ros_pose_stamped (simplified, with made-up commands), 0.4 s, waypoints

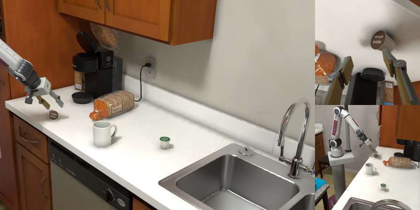R 323 406 89, 24 58 -78, -96 5 -26, 61. Camera 993 -1252 819, -9 92 -38, 99 12 6
pose: {position: {x: 0.3233, y: 0.4060, z: 0.0891}, orientation: {x: -0.677, y: 0.656, z: 0.123, w: 0.310}}
gripper: {position: 0.0613}

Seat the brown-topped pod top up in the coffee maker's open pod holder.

pose: {position: {x: 0.3287, y: 0.3902, z: 0.0744}, orientation: {x: -0.846, y: 0.445, z: 0.185, w: 0.229}}
